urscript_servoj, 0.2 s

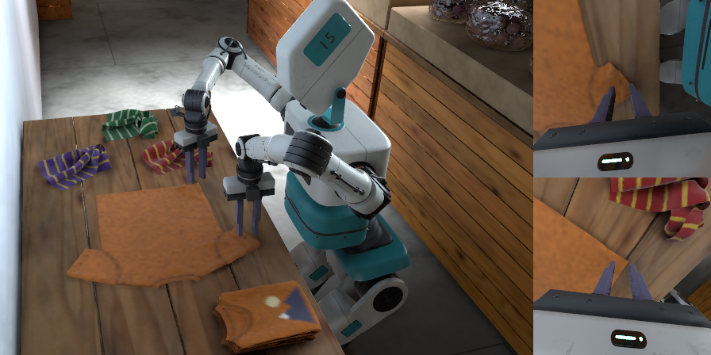R joints 127 54 -118 121 -70 82 -55, 374 -231 842, -1 -1 -100, -90 -43 1, 33. L joints 135 21 -117 125 -56 63 -5, 301 66 843, -1 1 -100, -100 1 1, 32. Torso joints 203. Base. Camera 729 1347 1864, -29 -79 -53, -95 31 6
servoj([2.2111, 0.9361, -2.0644, 2.1110, -1.2269, 1.4357, -0.9566]) # right
rq_move(189) # right
servoj([2.3545, 0.3596, -2.0396, 2.1808, -0.9852, 1.1004, -0.0838]) # left
rq_move(191) # left
set_torso([0.203])
set_base([0.000, 0.000, 0.0000])

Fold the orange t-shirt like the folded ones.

servoj([2.2146, 0.9360, -2.0717, 2.1122, -1.2265, 1.4302, -0.8535]) # right
servoj([2.3881, 0.3421, -2.0740, 2.1821, -0.9571, 1.0658, 0.0322]) # left
set_torso([0.202])
set_base([0.000, 0.000, 0.0001])
